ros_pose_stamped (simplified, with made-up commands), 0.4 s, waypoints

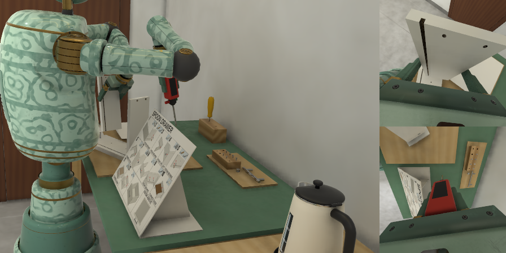R 395 -78 343, 23 -4 -97, 94 25 21, 42. L 251 310 218, -29 54 -79, 90 43 -4, 99. Base. Camera -81 -1507 644, 35 89 -28, 94 -35 7
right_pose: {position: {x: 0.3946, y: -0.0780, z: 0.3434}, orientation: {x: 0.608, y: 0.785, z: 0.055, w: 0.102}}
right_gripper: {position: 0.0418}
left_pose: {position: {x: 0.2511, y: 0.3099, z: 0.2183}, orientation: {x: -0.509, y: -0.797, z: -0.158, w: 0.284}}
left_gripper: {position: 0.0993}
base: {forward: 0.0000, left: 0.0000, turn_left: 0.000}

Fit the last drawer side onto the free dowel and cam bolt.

right_pose: {position: {x: 0.3941, y: -0.0778, z: 0.3446}, orientation: {x: 0.608, y: 0.785, z: 0.056, w: 0.103}}
right_gripper: {position: 0.0319}
left_pose: {position: {x: 0.1935, y: 0.3207, z: 0.2193}, orientation: {x: -0.460, y: -0.782, z: -0.214, w: 0.363}}
left_gripper: {position: 0.0892}
base: {forward: 0.0000, left: -0.0001, turn_left: 0.000}
